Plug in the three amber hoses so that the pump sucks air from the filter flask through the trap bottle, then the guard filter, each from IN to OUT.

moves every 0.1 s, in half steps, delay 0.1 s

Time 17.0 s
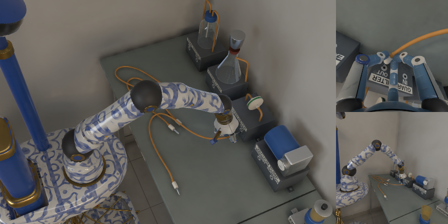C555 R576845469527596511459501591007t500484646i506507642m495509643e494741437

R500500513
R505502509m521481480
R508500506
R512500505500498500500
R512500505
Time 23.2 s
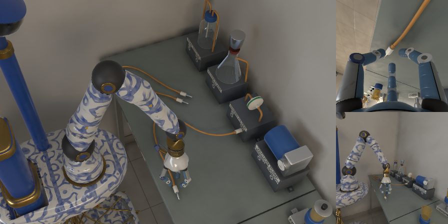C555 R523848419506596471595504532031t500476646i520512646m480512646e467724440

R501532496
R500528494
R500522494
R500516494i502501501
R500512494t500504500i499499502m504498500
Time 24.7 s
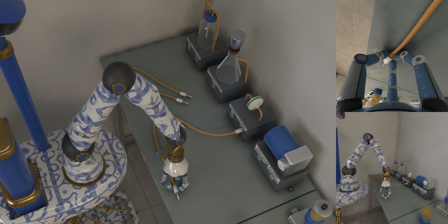C555 R523856418505596471595504531009t500482646i507506642m493508643e475728443

R502494499i474483477m526480475
R502476499501498498500t500529482
R499456498505498494500t500524486i480486483m520483482
R498448499508500493500t500521489i483488487m516485486
R499454498508500493500
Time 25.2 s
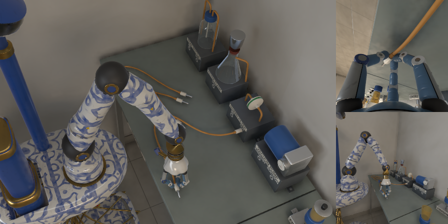C555 R523849418508596473595501532007t500484645i506506642m496508642e470725440

R500468500506498494500
hold
R500498500500500500500
hold
hold
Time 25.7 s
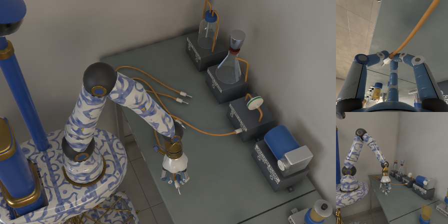C555 R523844418511597477595497532007t500483646i506506642m496508642e462722436

R510496499502492499500
R525492499504482499500
R543486497505470496500
R560482497506458494500
R567480494508450491500
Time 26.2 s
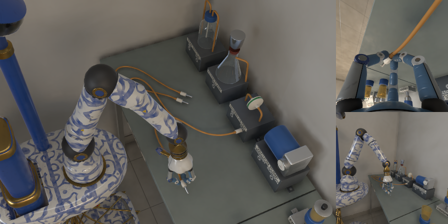C555 R530842418516597482587494548007t500483646i506506642m496508642e463722435

R572482495505448490500t500523487i481486485m518484484
R574486496500446492500
R576490496496444495500t500525485i478485482m521482481
R580494495493444496500t500528482i475483478m524480477
R580498495489446497500t500529481i474482476m525480475
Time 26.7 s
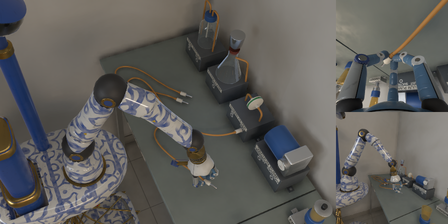C555 R551838417527596494553490584007t500484646i506506642m496508643e470725428

R579500497487446498500
R580500497487444498500
R580500495489444497500
R580504495493446498500
R580506495496446499500
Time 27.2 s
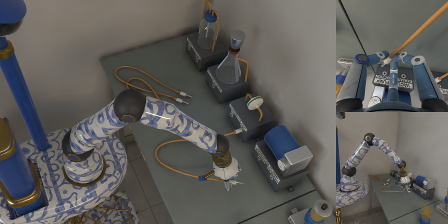C555 R573838416530595499504500600007t500484646i506506642m496508642e484733422

R578508495498446501500
R572512497500452500500
R565514499499460498500
R554520505499474498500
R538522509499488498500
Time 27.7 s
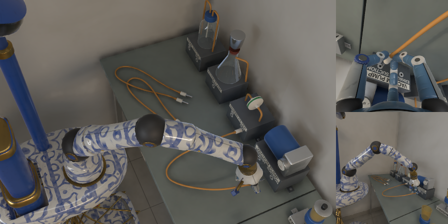C555 R593841416528596511461501592007t500484646i506506642m496508642e498748411

R524518510
R514512506t500527483i477484479m523481478
R507506502t500522488i482487486m517484485
Rt500521489i483488487m517485486
hold
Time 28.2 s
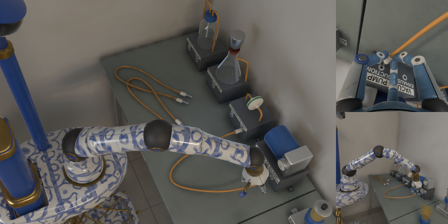C555 R598845417528595511458501591007t500484646i506506642m496508643e504755411

hold
R501500504t500525486i479485483m520483482
R504502507t500525485i478485482m521482481
R509502508
R511500507502498499500t500526485
R511500507
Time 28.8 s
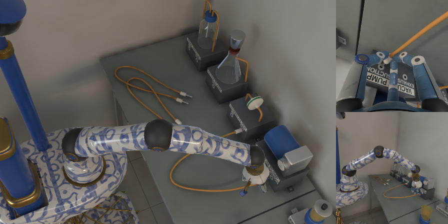C555 R599846419528595511458501591007t500484646i506506642m496508643e505756412

R512500505
R514500506501500498500m522482480
R516498506504498493500
R514500506507498483500
R515500508511498474500t500527483i476483479m523481478
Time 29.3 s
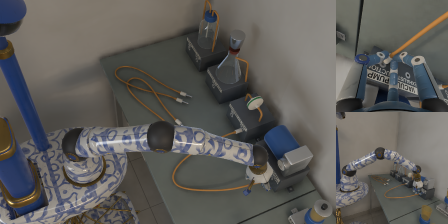C555 R602846420530594514457500590007t500484646i506506642m496509643e506758412

R515500508512498469500t500530480i473482474m526479473
R512500507513498467500t500533477i470480470m529477469
R518498511512498471500t500534476i469479468m529476467
R525496513510500478500i468479468
R530498516m528476467
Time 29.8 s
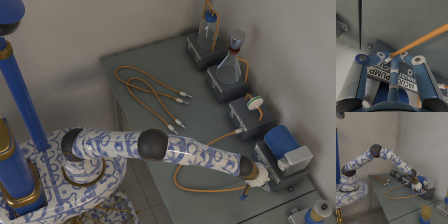C555 R604846421552583523457502590007t500484646i508506643m498509642e500755402

R530500516502498493500
R525498513
R527498515
R527498515
hold
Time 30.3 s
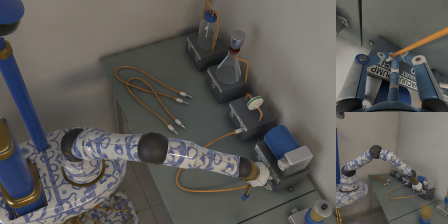C555 R607846422555580524458502591008t500485645i509507643m500509642e501756401

R516500510
R506500506
R501500504
R497500503
R497500503i467479467
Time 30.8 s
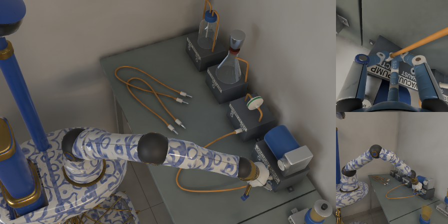C555 R607845422556579525457502590007t500485645i508507643m499509642e500756400

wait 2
Rt500530480i470481472m526480471
R499498504t500515491i486489489m510490489
Rt500496499i507502501m489503501
R499498502t500489502i515507504m480508504
R496494499t500488502i518508505m482507505
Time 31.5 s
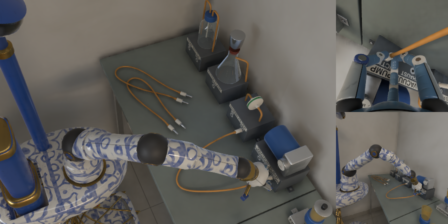C555 R606845422556579525457502590009t500483645i508507642m496509642e500755400

R488486495m486503504
R477474492501502502500t500497500i505502501m492500501
R466466498501504504500t500501500m496499500
R455466516501510510500
R442474536499518517500t500501500i499499500
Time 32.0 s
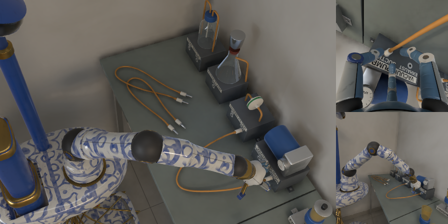C555 R602840421556579525458501591040t500472647i524514647m477514647e495750400

R427484564497528524500
R418488581499538530500
R412490589500542529500m501500500
R412492589501542525500
R412496589506542519500
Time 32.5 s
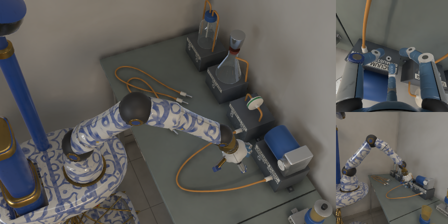C555 R581836438543590511485495599038t500473647i524513647m476514647e486734424

R413498591513540515500
R410500590514540512500
R410500590514540512500
R413504591512542513500
R414510589506542513500e459494558
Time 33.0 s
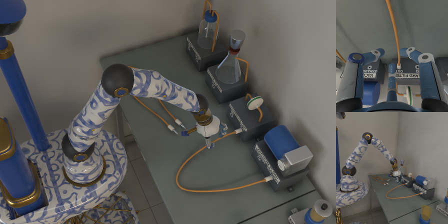C555 R557835462534594506525485596038t500473647i524513647m477514647e473727441

R416520588495542512500
R416528588485544513500
R423532584481542512500
R429532578480538510500
R445526559483530507500
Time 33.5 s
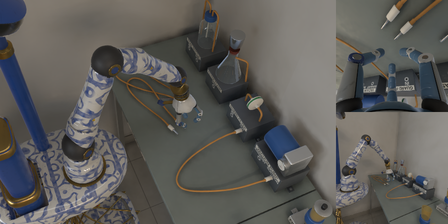C555 R533841485523597488561495579038t500473647i524513647m477514647e465728460

R463516538489520503500
R482508518496510501500
hold
hold
hold
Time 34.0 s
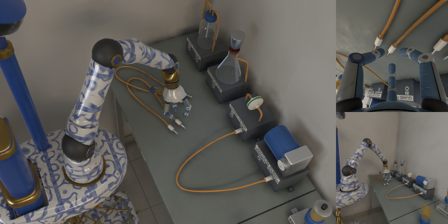C555 R524845494517596476574504568038t500473647i524513647m477514647e463733471

R501508504t500501500i499500500
R502520506t500505498i494497497m505497498
R504530505499500502500t500502500i498499500m501499500
R505534503t500505499i494497498m506497498
R506532498t500499501i502501501m499500501
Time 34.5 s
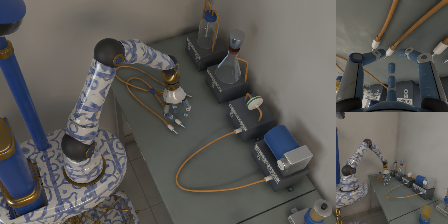C555 R524849495516596476573505568031t500476646i520512646m479512646e465735473

R505526496i502501501
R503520495
R501514496
R501512496t500503500i501501502m502499500
Rt500505500i501500503m504498500
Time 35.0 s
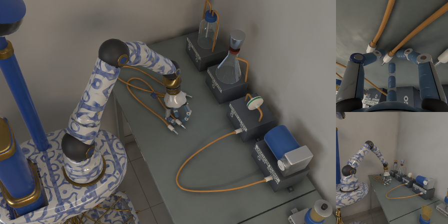C555 R525855495516596476573504568030t500476647i517510644m479512647e468738475

Rt500505500i501500503m504498500
Rt500505500i502501503m504498500
Rt500505500i502500503m504498500
Rt500501500i501500503m504497500
Rt500506497i499499500m507496497
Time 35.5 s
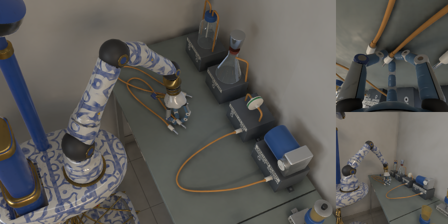C555 R525856495516596476573505568019t500482647i512508644m484510647e468738475

Rt500518491i486491491m521488487
Rt500528483i475485480m531481475
Rt500531480i471482475m532479471
Ri475483478m525480476
R502496499t500530481i475483478
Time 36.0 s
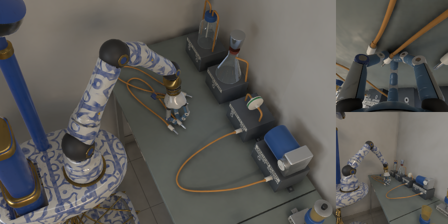C555 R525856494516596476573505568007t500484646i507507642m496509642e468738476

R502486499502498499500
R500466500506498498500t500527483i477484480m521481479
R498450499511500497500t500522488i483487487m515484486
R499450496514500498500i484488488m515485487
R499460498514498498500
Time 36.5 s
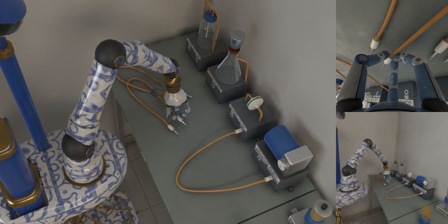C555 R526848494518597482573500568008t500484646i507507642m496509642e466734471

R500478500t500522488
R500492500i483487487
hold
hold
R500494513504492499500
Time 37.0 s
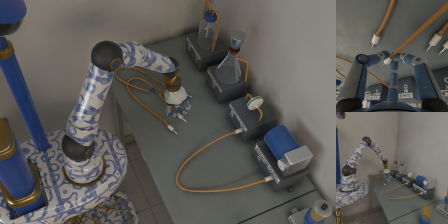C555 R526844494518597487572496569008t500484646i507507642m496509642e463730465

R500490529508484500500
R502484548514472498500
R503480566520460496500
R503478580521454494500t500523487i482486486m517484485
R504480589517450493500
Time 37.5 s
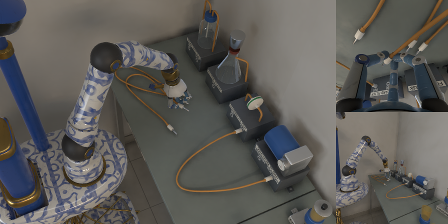C555 R526840507522598503553486584008t500484646i507507642m496509642e463729463

R504488595508446493500
R505494601502444491500t500526484i479485482m520482481
R507498605497444490500t500529482i476483479m523480478
R503500608495444489500t500530481i475482477m524480476
R503504608488446487500
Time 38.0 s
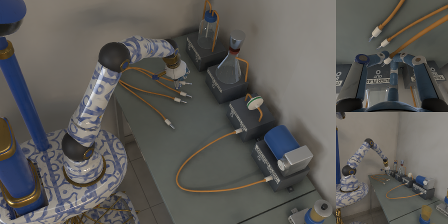C555 R527838535523596518504481598007t500484646i507507642m496509642e469734468

R505508605481448487500
R509512598479454487500
R514516581483462491500
R519522555488476493500
R522524533494488495500
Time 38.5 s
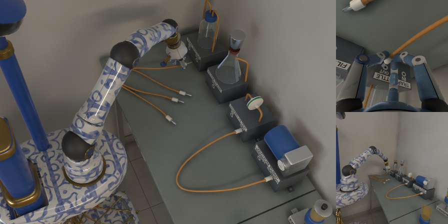C555 R529841560525596512461499592007t500485646i507507642m496509642e475750484

R518520519t500528483i477484480m522481479
R513512509t500525485i480485483m519482482
R507506502t500522488i483487487m515484486
hold
hold
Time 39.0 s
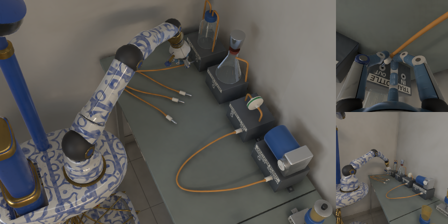C555 R533845564526596512458501591008t500484646i507507642m496509642e478758489

hold
R502500501t500525485i480485484m519483483
R504502507t500526485i479485483m520482482
R505502509499498498500t500526484
R507502510i479485482m520482481
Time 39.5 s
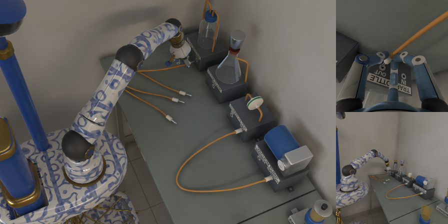C555 R534846565527596512458501591008t500484646i507507642m496509643e478759490

R511500507
R512500505
R512500505
R512500505501500498500
R514500506504500493500
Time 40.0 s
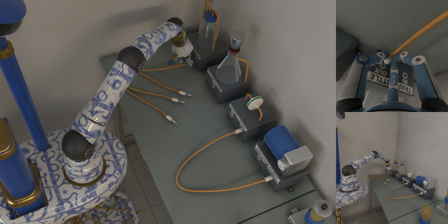C555 R537846567527595512458501591008t500484646i507507642m496509643e479763491

R514500506506500486500
R517498507510500478500t500529481i475483478m523480477
R519500507512500471500t500532478i472481473m525478472
R514500504514500469500t500535475i469480469m528477468
R518500505514500471500
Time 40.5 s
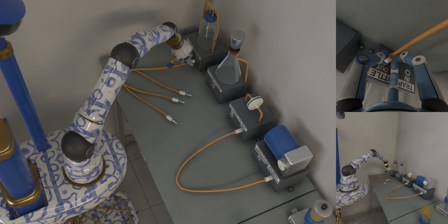C555 R539846568544588518458502591007t500484646i507507642m497509642e474759492

R523498508511498476500
R531498512507498483500
R534500515i468479469
R530500510503500495500
R530500510
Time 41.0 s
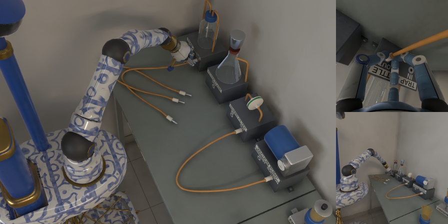C555 R542846569555580524458502591008t500485646i508507642m499509642e467757494

R533500511
hold
Rm525477470
R521502506
R511502501
R504502499
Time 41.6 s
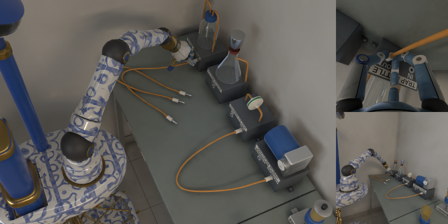C555 R542846569556580524459502591008t500485646i509507642m500509641e467757495

R499502498501498498500
R501502498m525476469
R501500498
hold
Rm526476468
Rt500532478i470480472m524479472
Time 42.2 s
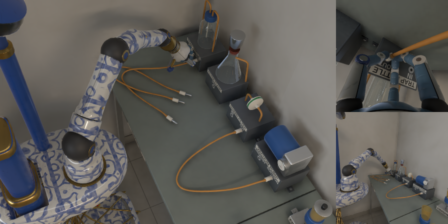C555 R542846569556579525458502591008t500485646i508507642m499510642e466756494

R502500499t500523486i479485483m517483482
Rt500504496i498496498m497495497
Rt500490501i513505504m481504504
R502500499t500488501i516507505m480505505
R497494497t500488502i518507505m482506505
R488486495t500495501i509504502m488503503
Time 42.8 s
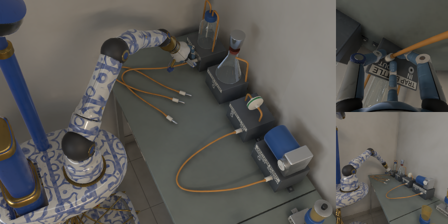C555 R542846568556579525458502591028t500475646i519512646m486512645e466756494

R481474491i502501500m489502502
R474466485501502504500
R472466469504508513500m499500500
R473472452509516522500m502499500
R474480435512524534500
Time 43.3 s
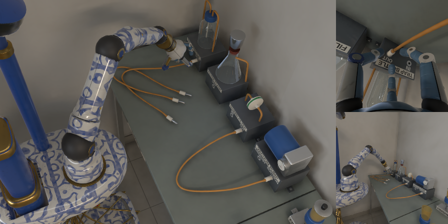C555 R536838563553581525462497592041t500472647i524514647m474514647e463748490

R474488420515530542500
R473492410512536540500
R471494404511542536500
R467496399509548531500
R466500395505550524500
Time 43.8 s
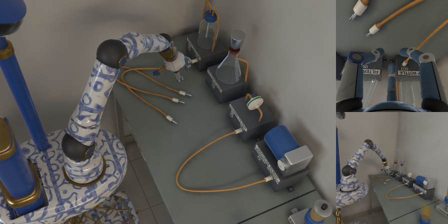C555 R528836540531592522498477597039t500472647i524514647m476513647e467735472

R466504395499552519500
R468510401494552516500
R472520408483550513500
R475528418474546512500e484504522
R476534428471542509500
